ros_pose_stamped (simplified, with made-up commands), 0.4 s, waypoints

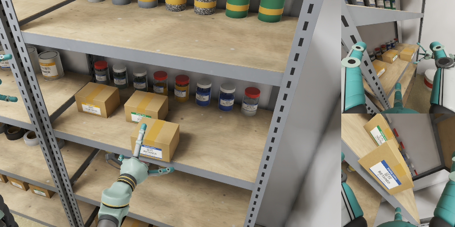R 507 -447 74, 100 2 -3, 4 -87 50, 142, tips 0 -109 127, 95 55 129, -95 55 129. L 435 4 303, 51 -86 -7, -76 -49 42, 142, tips 0 82 147, 71 -41 147, -71 -41 147. Camera -149 -773 780, 75 27 -60, 34 -94 0
right_pose: {position: {x: 0.5066, y: -0.4470, z: 0.0740}, orientation: {x: 0.691, y: 0.194, z: 0.675, w: 0.172}}
right_gripper: {position: 0.1421}
right_thumb: {thumb_x: 0.0000, thumb_y: -0.1088, thumb_z: 0.1271}
right_index: {index_x: 0.0953, index_y: 0.0550, index_z: 0.1289}
right_middle: {middle_x: -0.0953, middle_y: 0.0550, middle_z: 0.1289}
left_pose: {position: {x: 0.4345, y: 0.0040, z: 0.3027}, orientation: {x: 0.699, y: -0.216, z: 0.505, w: 0.457}}
left_gripper: {position: 0.1421}
left_thumb: {thumb_x: 0.0000, thumb_y: 0.0820, thumb_z: 0.1466}
left_index: {index_x: 0.0711, index_y: -0.0410, index_z: 0.1465}
left_middle: {middle_x: -0.0711, middle_y: -0.0410, middle_z: 0.1465}

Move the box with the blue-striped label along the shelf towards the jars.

right_pose: {position: {x: 0.5476, y: -0.4455, z: 0.0692}, orientation: {x: 0.691, y: 0.194, z: 0.675, w: 0.172}}
right_thumb: {thumb_x: 0.0000, thumb_y: -0.1017, thumb_z: 0.1328}
right_index: {index_x: 0.0876, index_y: 0.0504, index_z: 0.1338}
right_middle: {middle_x: -0.0876, middle_y: 0.0504, middle_z: 0.1338}
left_pose: {position: {x: 0.4346, y: 0.0045, z: 0.3027}, orientation: {x: 0.699, y: -0.216, z: 0.505, w: 0.457}}
